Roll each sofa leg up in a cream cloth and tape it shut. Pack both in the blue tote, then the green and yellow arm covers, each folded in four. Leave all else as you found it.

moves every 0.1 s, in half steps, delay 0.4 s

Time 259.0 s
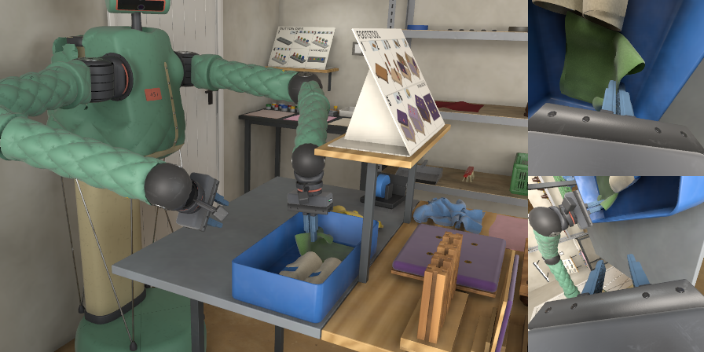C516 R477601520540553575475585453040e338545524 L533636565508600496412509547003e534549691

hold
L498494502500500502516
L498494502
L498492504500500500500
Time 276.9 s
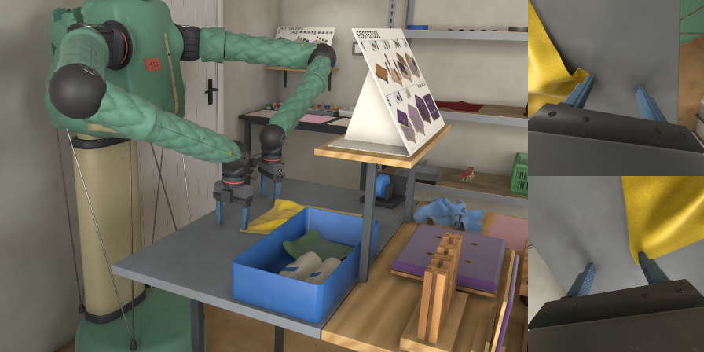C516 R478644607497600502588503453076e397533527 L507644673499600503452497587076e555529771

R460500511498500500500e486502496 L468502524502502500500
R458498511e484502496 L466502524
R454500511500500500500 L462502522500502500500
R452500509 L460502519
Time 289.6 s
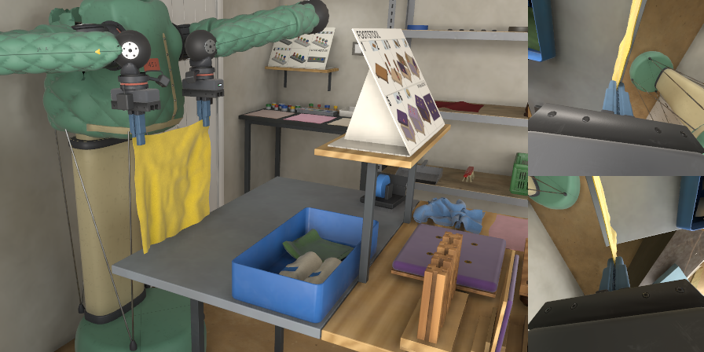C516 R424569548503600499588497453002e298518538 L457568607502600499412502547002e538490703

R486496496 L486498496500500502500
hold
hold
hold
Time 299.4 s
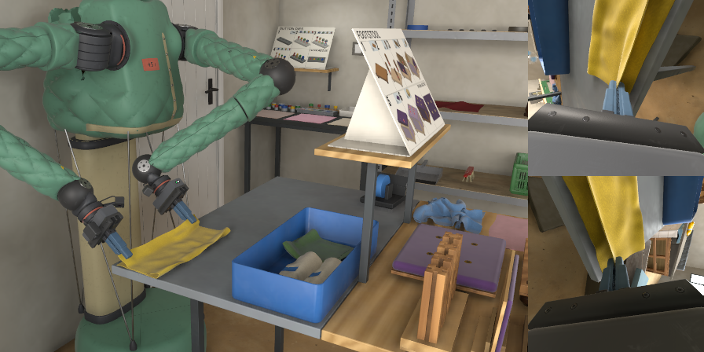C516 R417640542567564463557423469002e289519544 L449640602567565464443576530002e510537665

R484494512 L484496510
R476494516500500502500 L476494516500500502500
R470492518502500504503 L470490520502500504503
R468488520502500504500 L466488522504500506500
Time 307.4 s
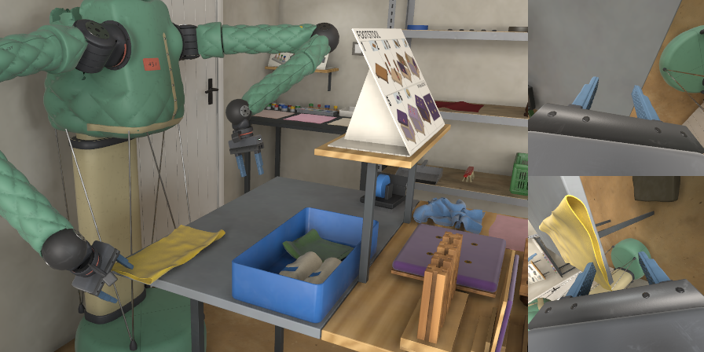C516 R415651529534570563467571438076e310527533 L491622669522597488415526545060e555510757

R502492506
R504488508498500502472
R504486510
R502492512500500500485
R504488512500500500500
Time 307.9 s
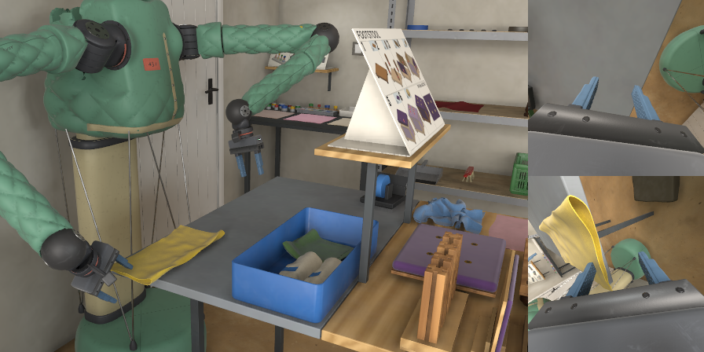C516 R415651529534570563467571438076e310527533 L491622669522597488415526545060e555510757

R506486512498500500489
R506484512
R504484510500500500489
R502484508
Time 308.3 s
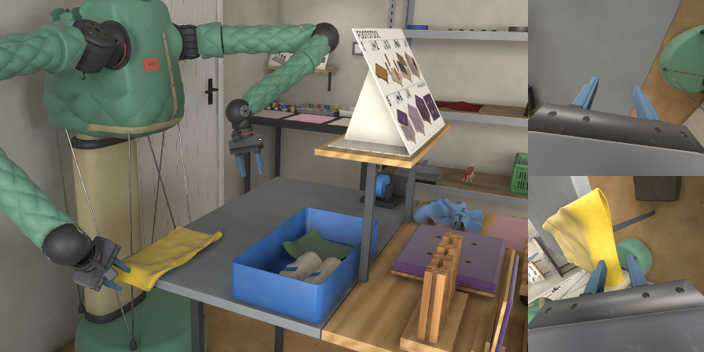C516 R416649531534570563467571438035e309526533 L491622669522597488415526546060e555510757

R502484508500500500494
R502484506
R500484504500500500495
R500486504
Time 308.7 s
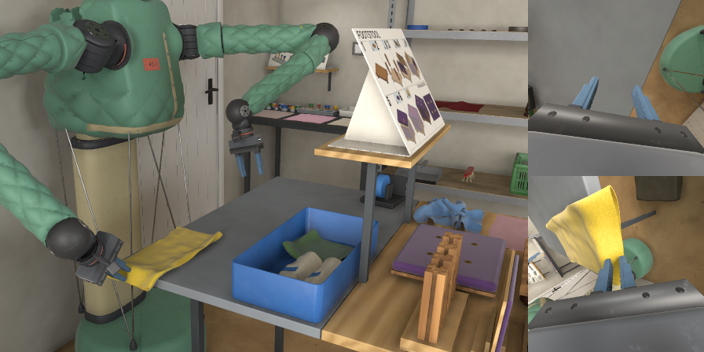C516 R417646532533570563466571438013e308525533 L492622669522597488415526545060e555510757

R500488504
hold
hold
hold
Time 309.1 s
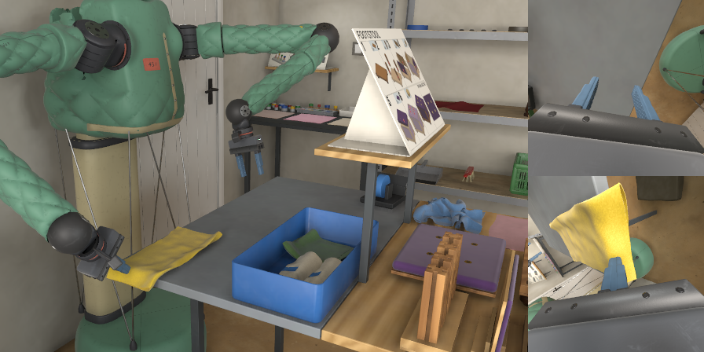C516 R417643533533571563466571438000e307524534 L492622669522597488415526545060e555510757

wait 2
R494486494502500498512
R488476484506500496535
R486474478512500494500
R486478478516500492539
R488488480518500490500
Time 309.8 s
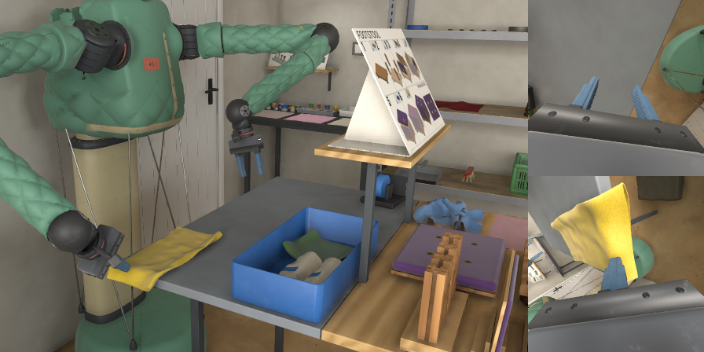C516 R418643533533570563466571438000e307523534 L492622669522597488415526545060e555510757

R490500484518500488526
R494510492518500488500
R498518500516500492509
R502522510510500496500
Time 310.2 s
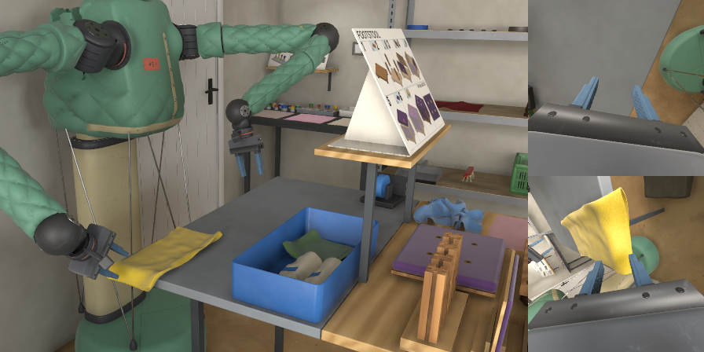C516 R415638529536564568469577444056e306523534 L491622669522597488415526545060e555510757

R506522518
R512516524
R516514532
R518508536
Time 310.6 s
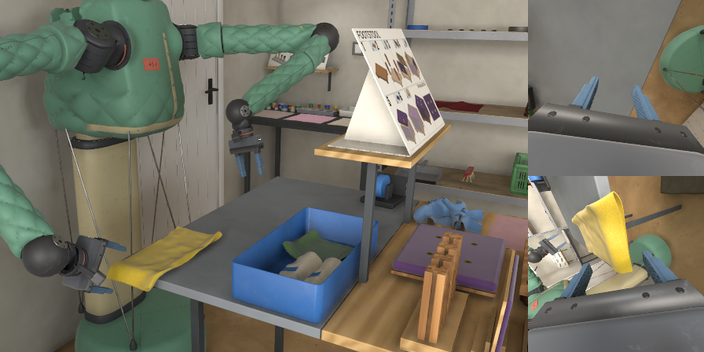C516 R414641526540551576476586455090e310527533 L492622669522597488415526545060e555510757

R516502536
R512498528
R510498520
hold
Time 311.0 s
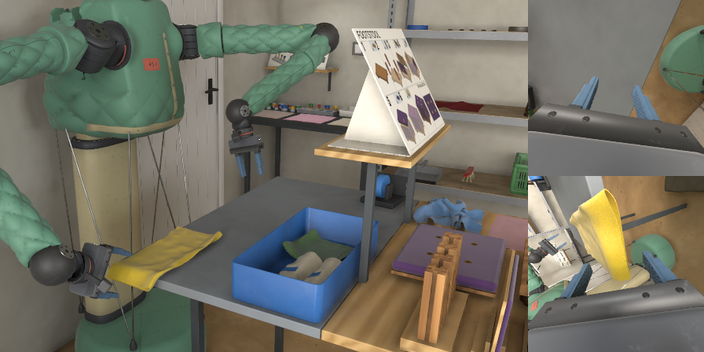C516 R416645531541550577476587456090e312530532 L491622669522597488415526545060e555510757

R500496504
hold
hold
R500490504500500500492
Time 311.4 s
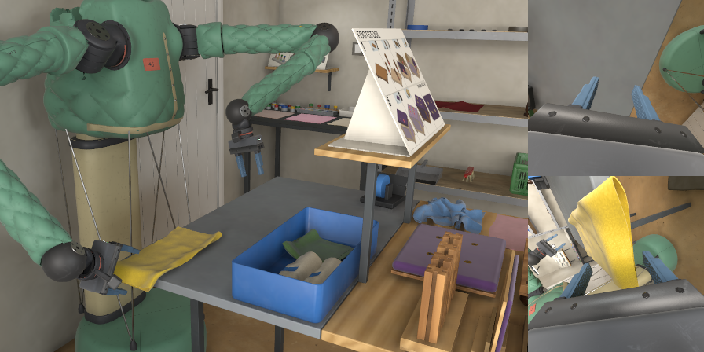C516 R419646537541550577476587456090e313530532 L491622669522597488415526545060e555510757

R500486504500500500478
R498484502
R498482500500500500464
R496482496
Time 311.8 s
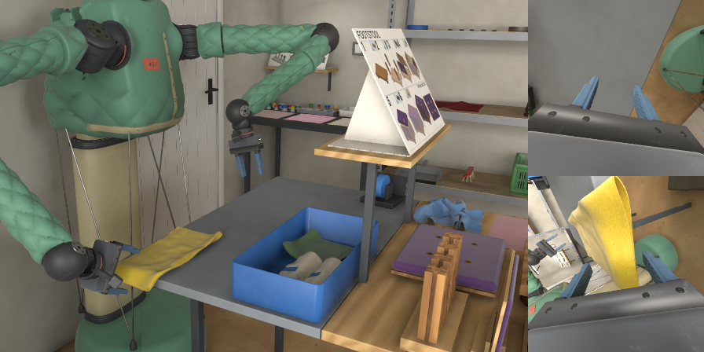C516 R419646537541550577476587456090e313530532 L491622669522597488415526545060e555510757

R496484496500500500486
R496486496
R496486496498500498486
R496490494
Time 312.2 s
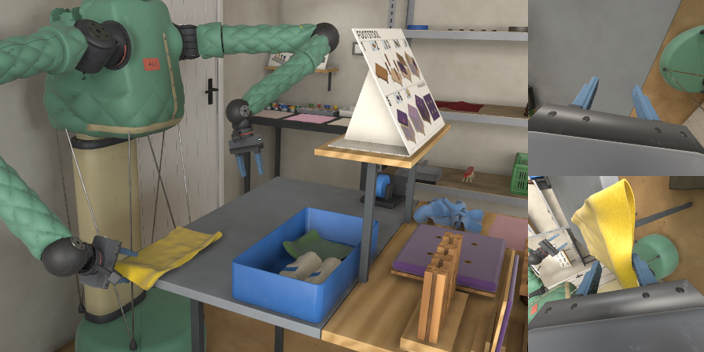C516 R419643536541550577476587457054e312529532 L491622669522597488415526545060e555510757

R496494496500500500487
R496498496
R496498496500500500494
R496500498
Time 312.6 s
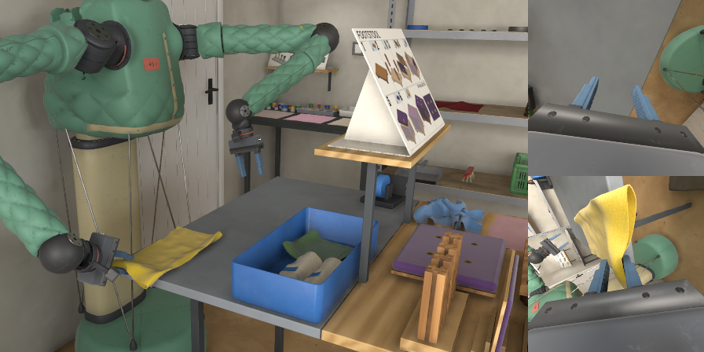C516 R418641535541550576476587456026e310528533 L491622669522597488415526546060e555510757

R496502500
hold
R500496502500500500496
R500496502
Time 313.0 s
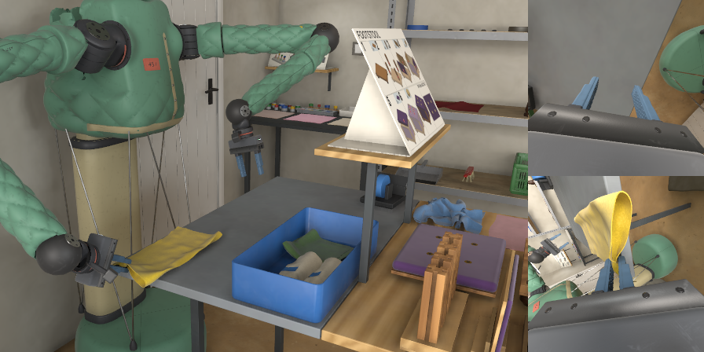C516 R418641534541550576476587456011e310528533 L492622669522597488415526545060e555510757

hold
R498498500
hold
hold
hold
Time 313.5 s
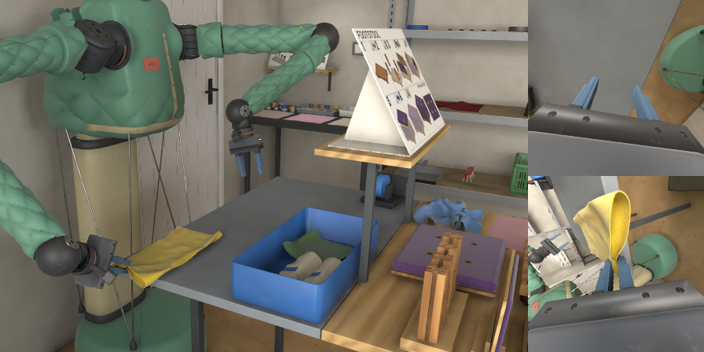C516 R418642533541550576476587456010e311528533 L491622669522597488415526545060e555510757

hold
hold
R500494504
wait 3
R500496502500500500510
R500496502500500500508
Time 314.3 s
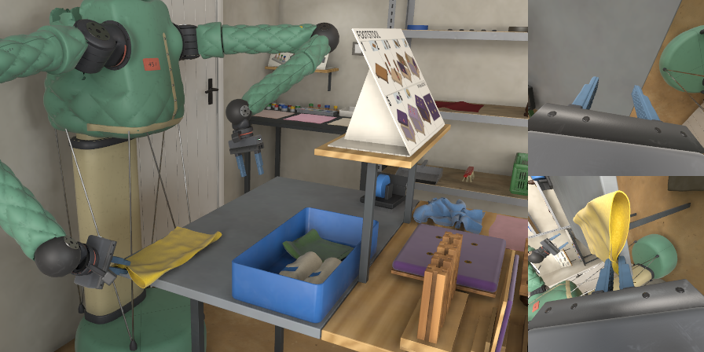C516 R417642533541550576476587456010e311528533 L491622669522597488415526545060e555510757

hold
hold
R498498504500500500481
hold
hold
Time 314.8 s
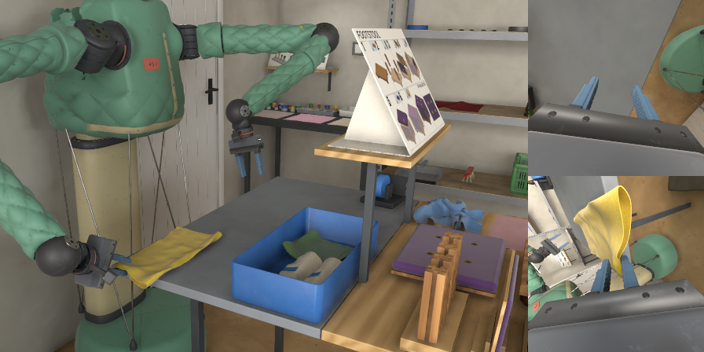C516 R418641533541550577476587456020e311528533 L491622669522597488415526545060e555510757

R500496502
hold
hold
R500486504492500504500
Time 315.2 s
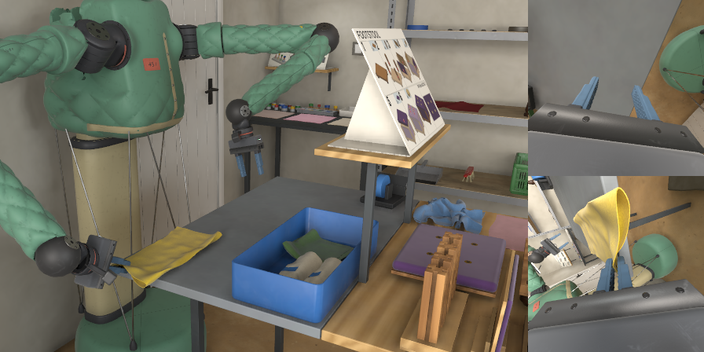C516 R417642533541550577476587457008e311528533 L491622669522597488415526545060e555510757

R502474506484500508500
R502462510478500512500
R504454516474500514500
R508446520470500516500
R512446526470498518500
R516446532468498518500
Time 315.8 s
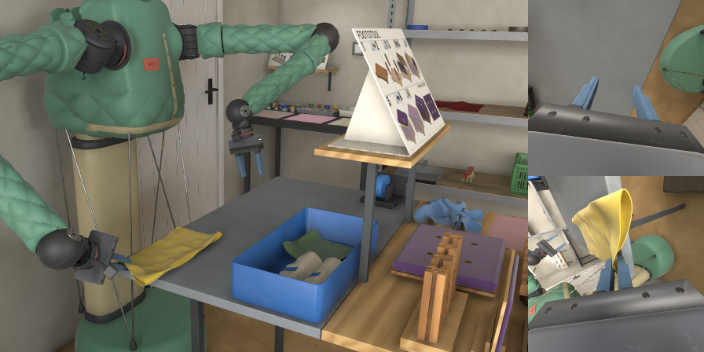C516 R418639534540555574474584452008e309525533 L492622669522597488415526546060e555510757

R518446536468498518500
R519450544468498518500e498500500
R523454550468500518500e506508494
R527462556468500518500e522516490
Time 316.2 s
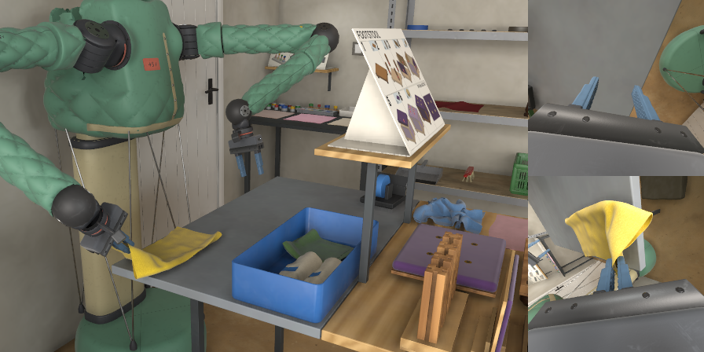C516 R420629538532574560465568435007e302517536 L491622669522597488415526545060e555510757

R529466558468498518500
R529478560468498518500
R529486560468500518500
R529494558468500518500
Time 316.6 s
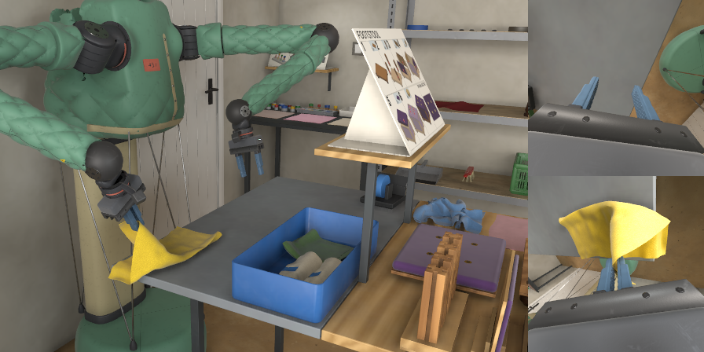C516 R423620545522588542459548422007e299515538 L492623669522597488415526545060e555510757

R527500554468498516500e586550469
R525506552468498516500e592550469
R523512552466500518500
R519520548466500518500
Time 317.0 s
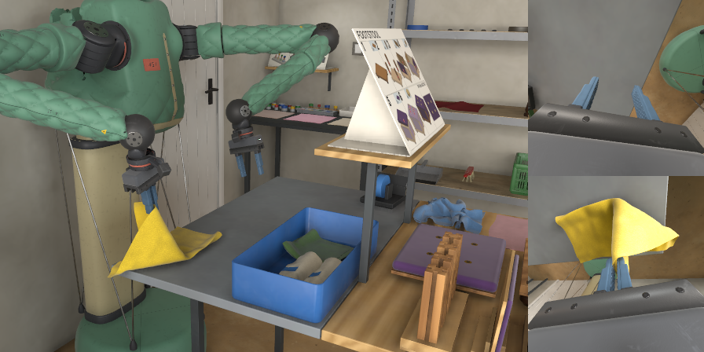C516 R431615559508598517455518413004e307520534 L492622669522597488415526545060e555510757

R519524544466498518500
R517528540468498516500
R518530538470500516500
R514532534472500516500
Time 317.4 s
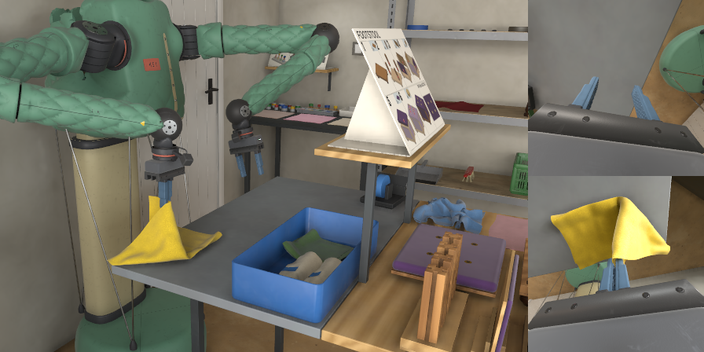C516 R436616570496600492455491411002e325531528 L491623669522597488415526546060e555510756

R510530526476498514500
R506524520482498510500
R504518516486500506500
R502510510492500504500
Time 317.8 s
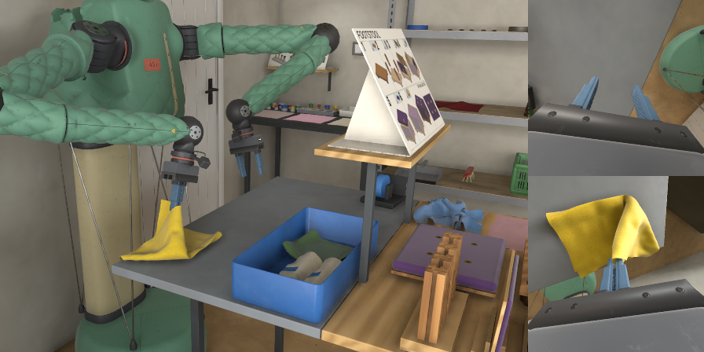C516 R441623578484594469458465416002e348545525 L492622669522597488415526545060e555510756

hold
hold
hold
R502504508496500502500
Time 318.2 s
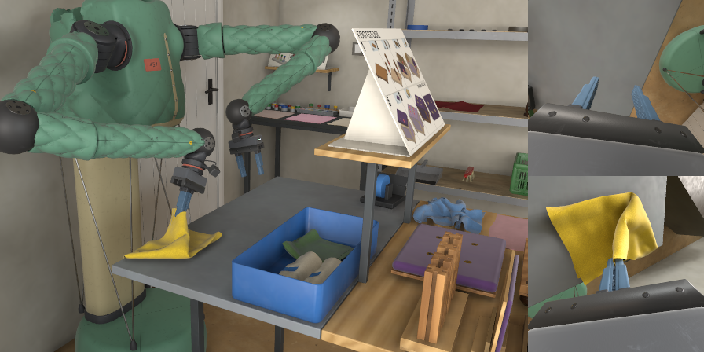C516 R442629582478587455462450422002e362554527 L492622669522597488415526545060e555510756

R506510516492500504500e540514505
R510514522490500504500e558510507
R512516522488500506500e568504505
R510518520488500506500e570502507
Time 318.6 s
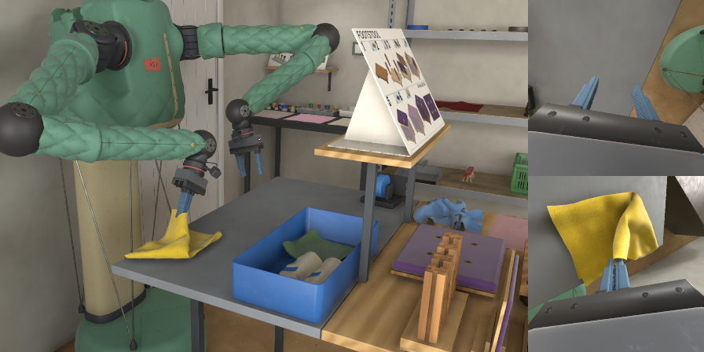C516 R443630583477586454462449423002e363555527 L491622669522597488415526545060e555510756

R506516516486500506500e562506509
R504514512488500506500e552506509
R502510510492500504500e544502509
R500504508496500502500e528498504
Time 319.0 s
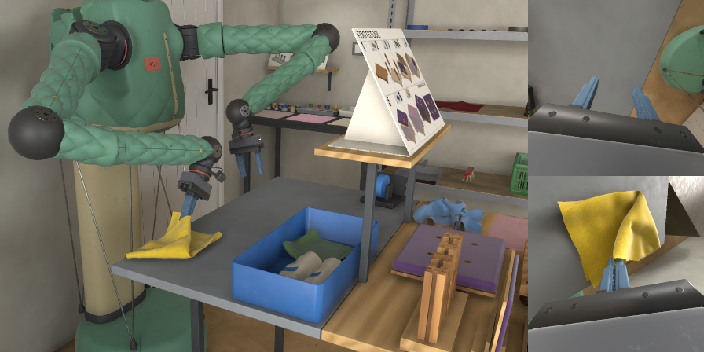C516 R445634587474581447464441427002e373557528 L492623669522597488415526545060e555510756

R500500504
hold
hold
R502502508498500502500e520502504
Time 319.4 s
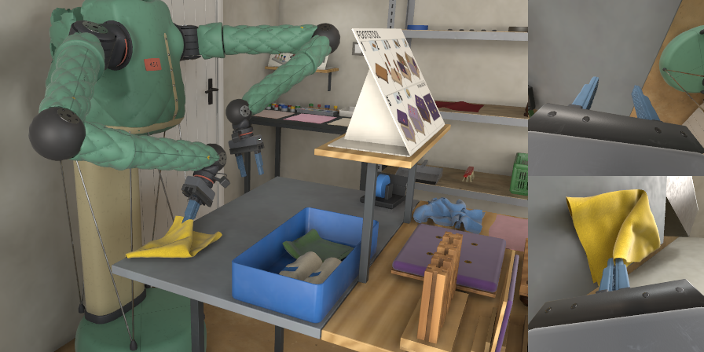C516 R446637589471576442466435432002e384557530 L492622669522597488415526546060e555510756

R504508512496500502500e532502506
Re526498504
hold
hold
hold
